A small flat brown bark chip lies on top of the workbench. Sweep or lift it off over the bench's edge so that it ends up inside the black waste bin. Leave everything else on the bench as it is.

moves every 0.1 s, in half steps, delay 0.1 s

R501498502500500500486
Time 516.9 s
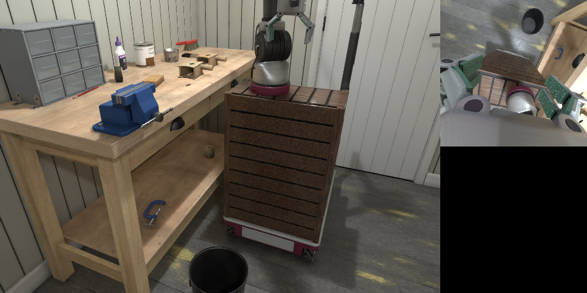C528 R557543515500600500409500540112

R490498511
R473500524500502500472
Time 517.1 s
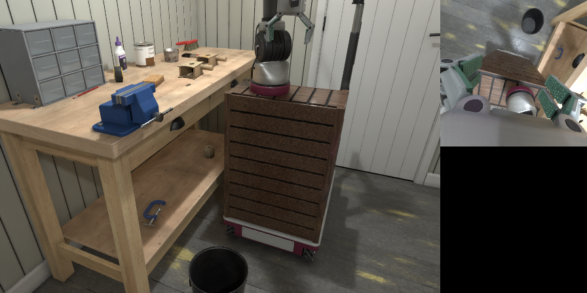C528 R557543515500600500409500540112

R450500541
R433502555500502500460
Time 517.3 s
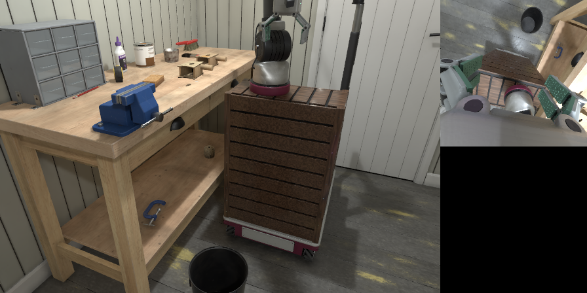C528 R553544518500600500409500541111

R420504565498502501463
R415504571499504503471
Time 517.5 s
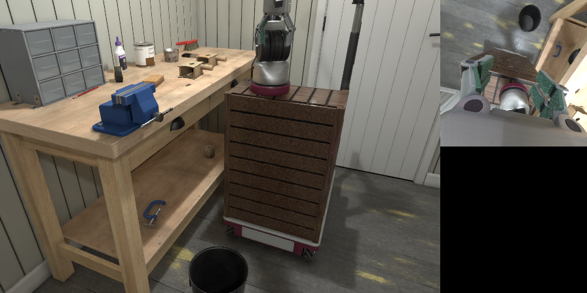C528 R545544524501600500409501542071

R411504573
R410504571502502503483
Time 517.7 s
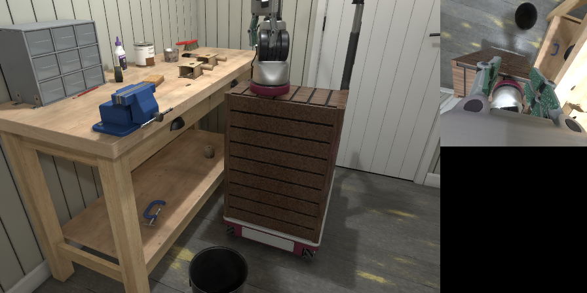C528 R533545533501600499410501543055

R410504571502504503500
R410504571502504503490
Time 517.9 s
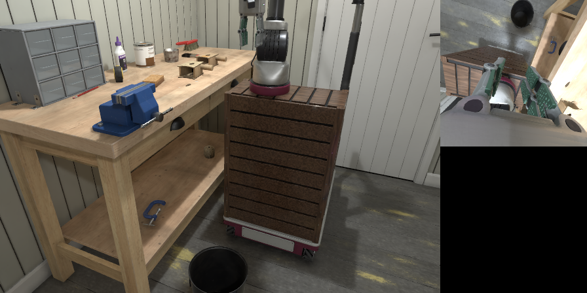C528 R526546538501600499410501543040

R410504571
R410506571502502503500
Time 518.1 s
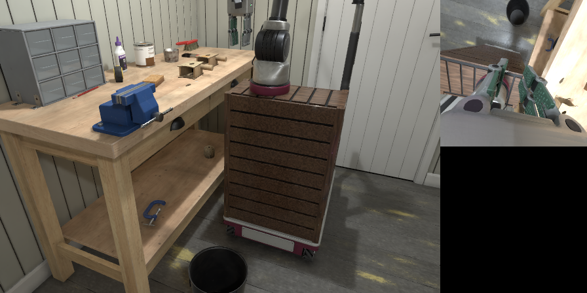C528 R516546546501600499411502545034

R410508571502504503500
R410508571
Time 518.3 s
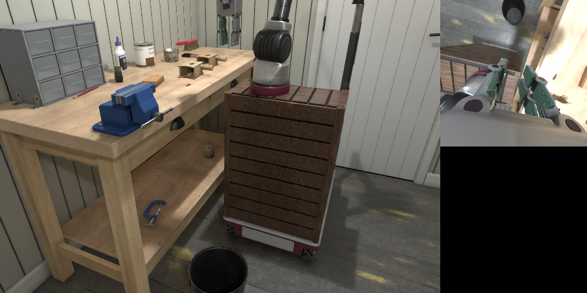C528 R506547553502600498411502545034

R410510571503504505500
R409510570
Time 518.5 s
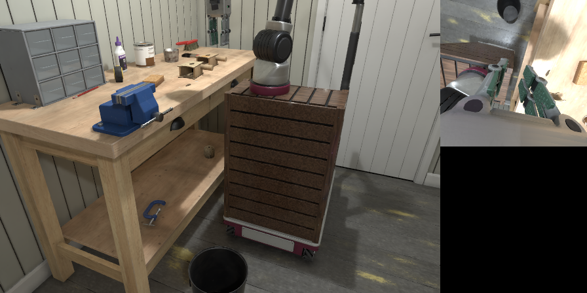C528 R497549560501600498411502546034

R412514570504502502500
R412516570504502502500
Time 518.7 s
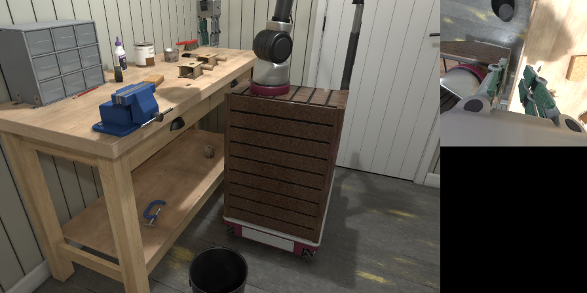C528 R487550567501600498412501547034

R417520567504504502500
R423524561
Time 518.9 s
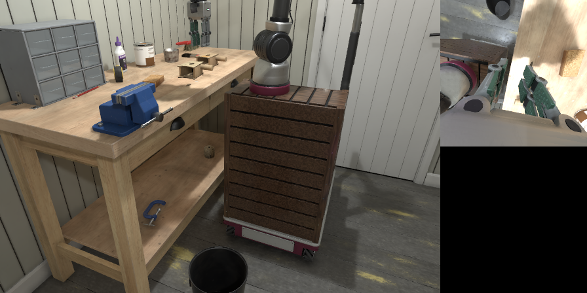C528 R478552574501600499412502548034

R438524549
R458520534
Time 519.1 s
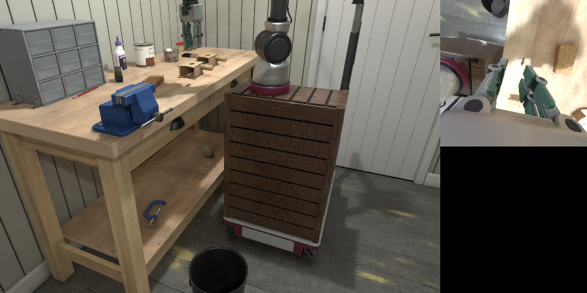C528 R470555580501600499413501549034

R476514522502502503500
R489508512
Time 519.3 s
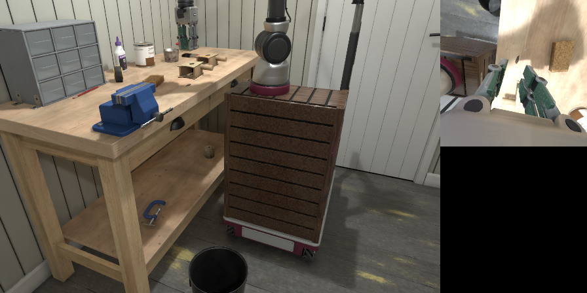C528 R466557583501600500413501549034

R497504507501500502500
R499500503
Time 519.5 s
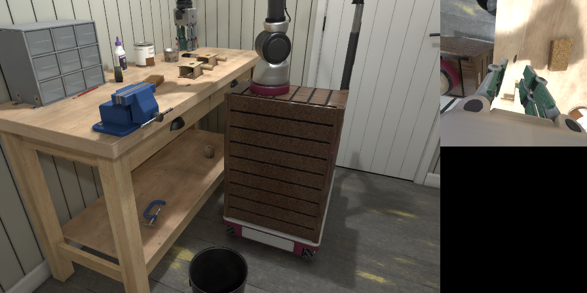C528 R465558584500600500413500550034

R499498503
hold
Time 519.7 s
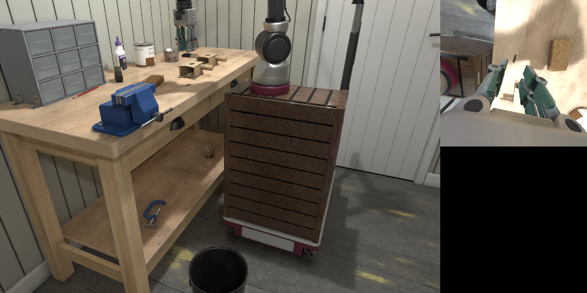C528 R464559584500600500413500550034

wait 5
R506496501
R507494503
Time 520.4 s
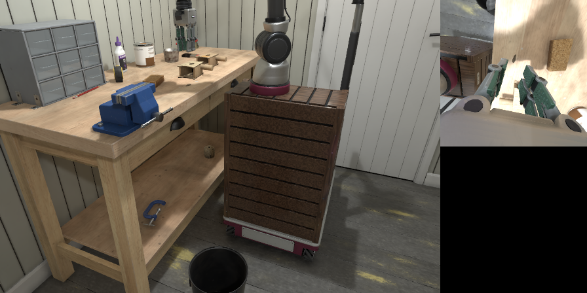C528 R464559584500600500413500550034

hold
hold
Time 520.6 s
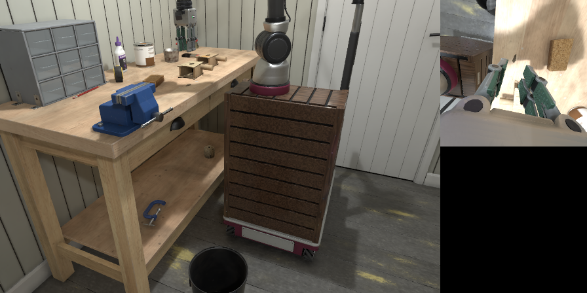C528 R465558584500600500413500550034

hold
R503520505500502500500
R503544508
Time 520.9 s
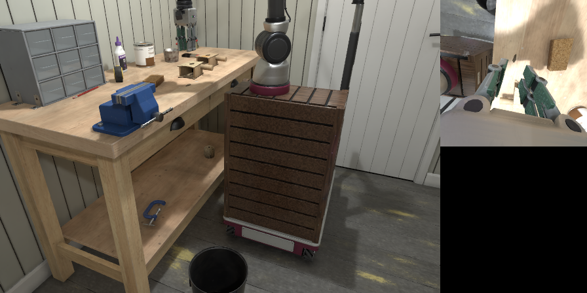C528 R465558584500600500413500550034

R503564512500504500500
R504574514
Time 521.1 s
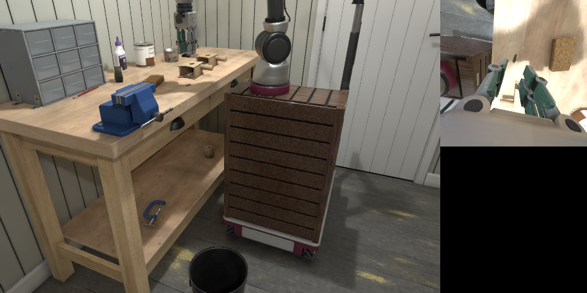C528 R464563585500600500414500550034

R505574511499504503500
R503564508499504503500
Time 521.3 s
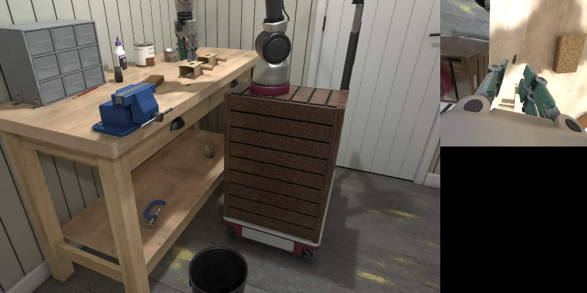C528 R465571586501600500414501552034

R503546505500504500500
R505532504500504500500
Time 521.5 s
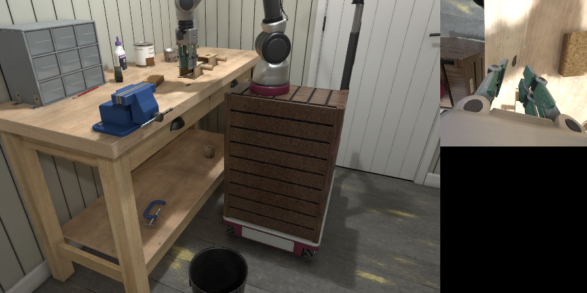C528 R465579587500600500415500553034

R504518502
R503510501
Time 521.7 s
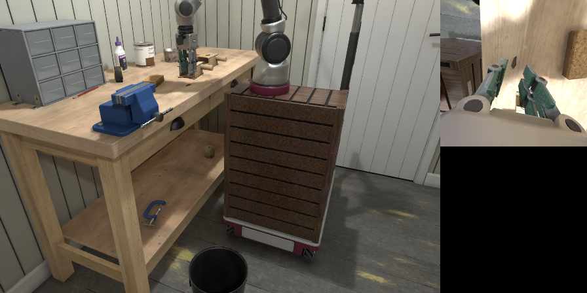C528 R465583587501600500416501554034

R501504502
R503502501
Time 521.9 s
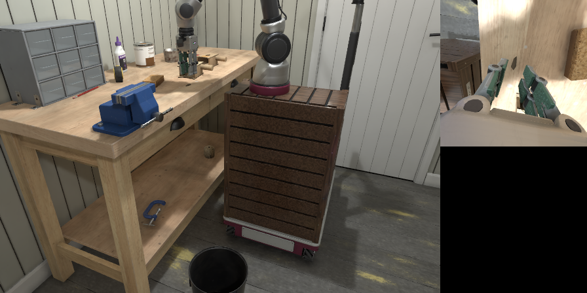C528 R465585587500600500416501554034

hold
hold
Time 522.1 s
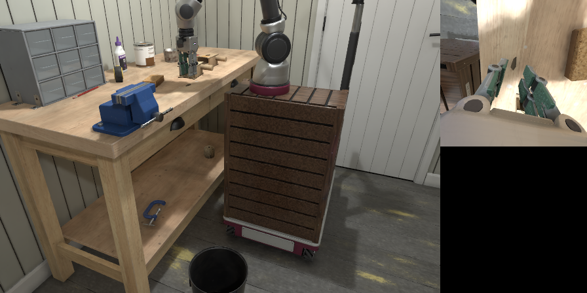C528 R465585587500600500416500554034

hold
hold
hold
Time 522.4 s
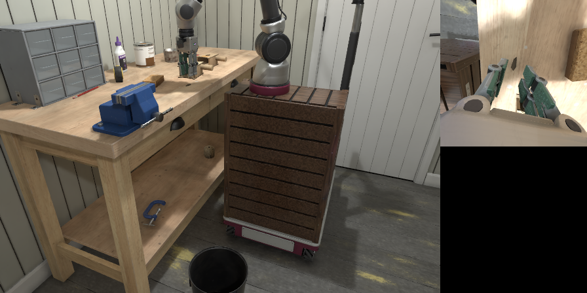C528 R465585587500600500416500554034

R501506502500500500488
R500516500
R502526499501502502500
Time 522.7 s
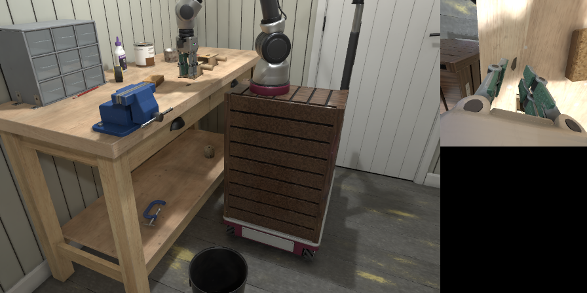C528 R465586587500600500416500554034

R502530499
R502528499
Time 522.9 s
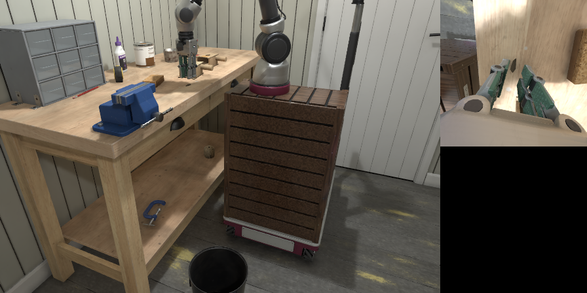C528 R464589587500600500416500555022

R502524499
R503518501
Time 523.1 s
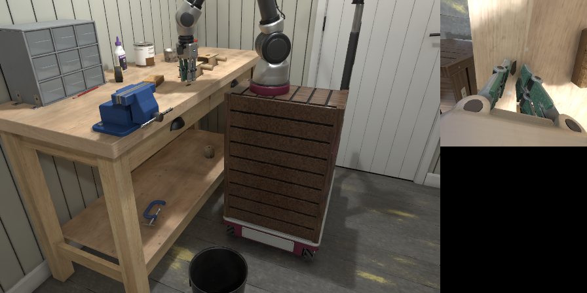C528 R464592587500600500417500555022

R503516501
R503514501500502500500
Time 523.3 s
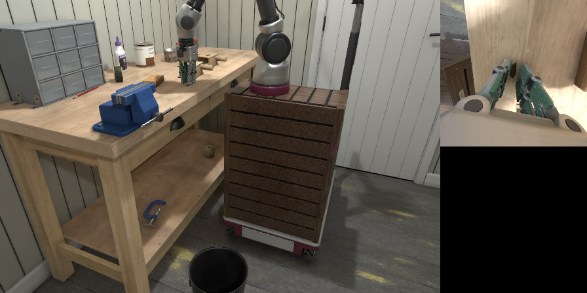C528 R464595586500600500417500555022

R503512501
R501510502
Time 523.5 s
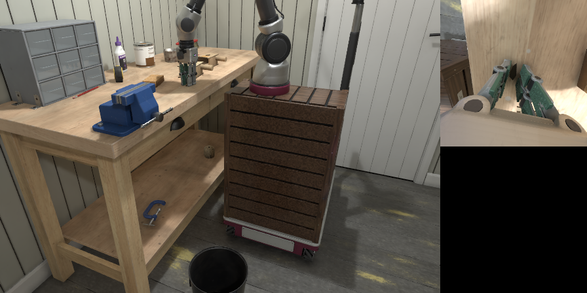C528 R464597586500600500417500556022

R501512502
hold
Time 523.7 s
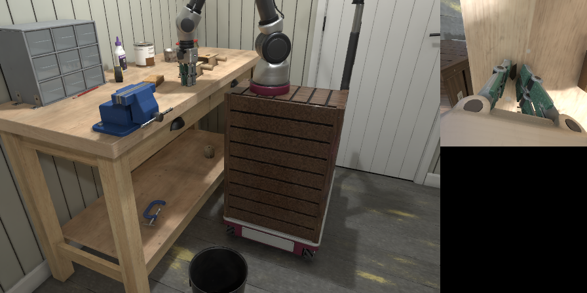C528 R464597586500600500417500556022

hold
R501514502500500500490
R501514502500500500490
R501514502500500500490
hold
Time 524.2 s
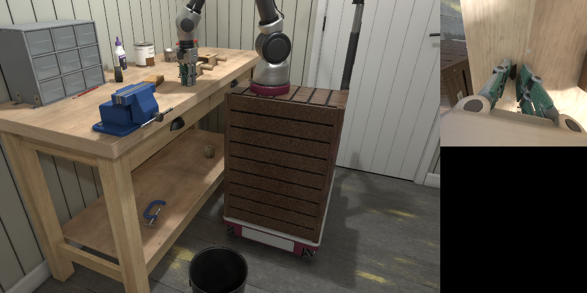C528 R464597586500600500417500556022

hold
R503512501500500500496
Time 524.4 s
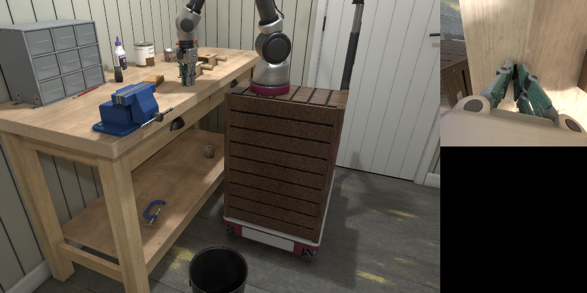C528 R464597586500600500417500556013

hold
R503512501500500500496
hold
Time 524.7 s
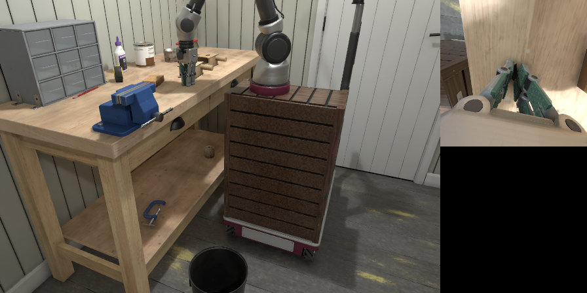C528 R464597586500600500417500556013

hold
hold
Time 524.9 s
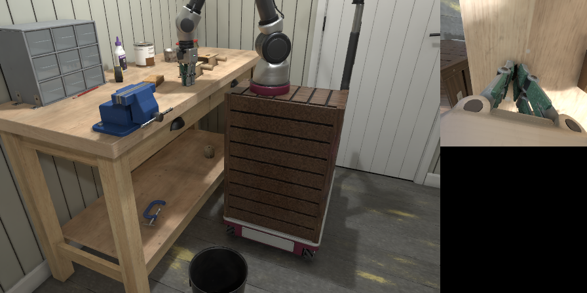C528 R464597586500600500417500555011

hold
R503506501500500500497
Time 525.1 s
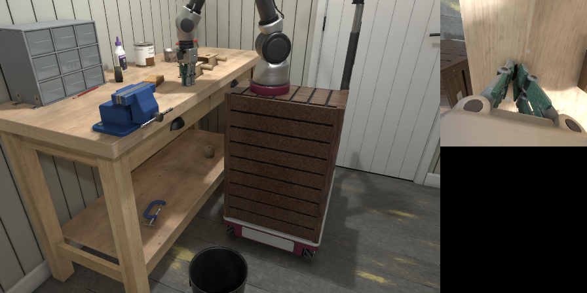C528 R464597586500600500417500555011

R503496501
R504480502
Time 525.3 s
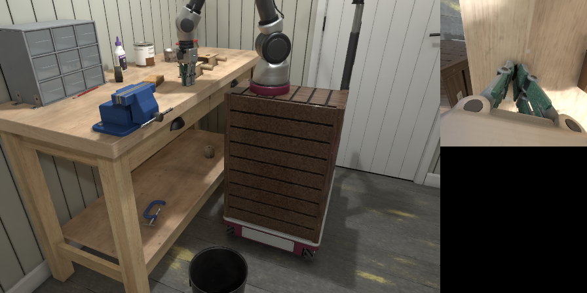C528 R464597586500600500417500555011

R504458502
R503440501
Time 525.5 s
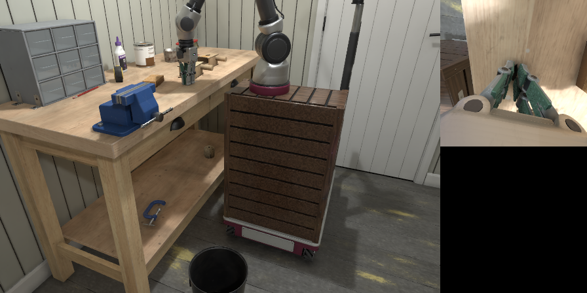C528 R464595587500600500417500555011

R503432501
R503434501
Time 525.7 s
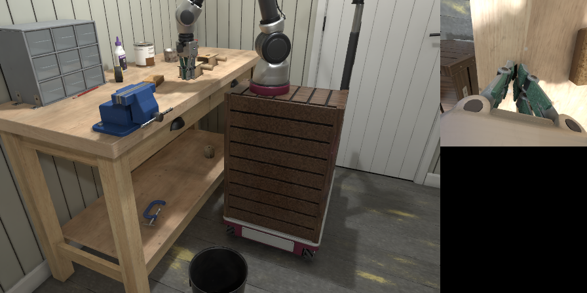C528 R464588587500600500417500555011

R503446501
R502464499
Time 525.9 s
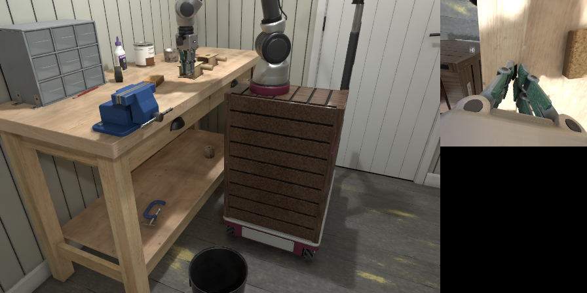C528 R464581587500600500417500556011

R501482502
hold
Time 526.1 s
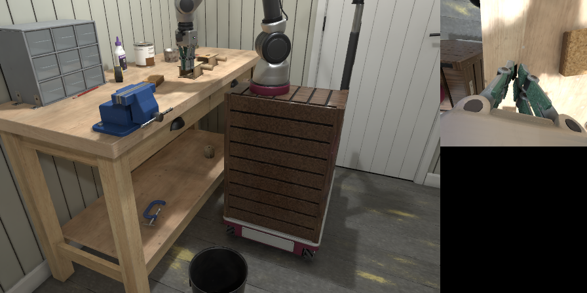C528 R464579586500600500417500555011

R503498501
hold
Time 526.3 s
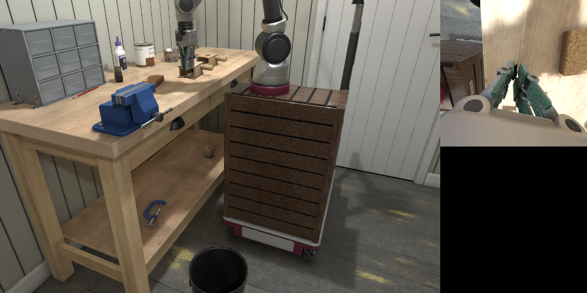C528 R464579587500600500417500556011

R508496490
R517496468
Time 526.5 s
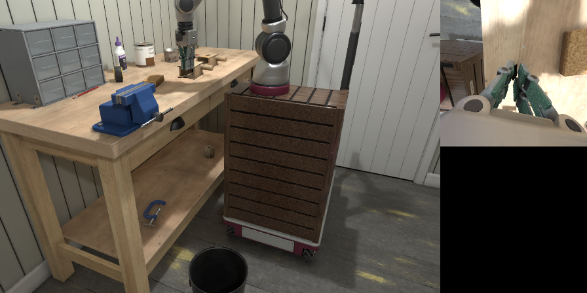C528 R465579586500600500417500555011

R529496441
R537498420
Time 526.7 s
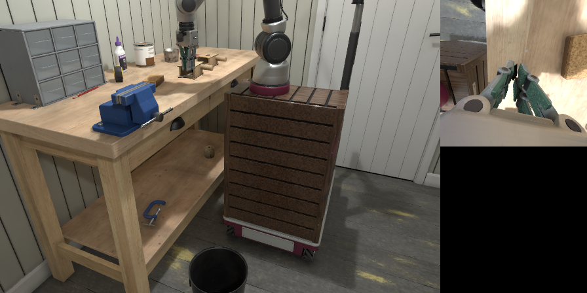C528 R466579582500600501417500556011

R543504407
R545512400
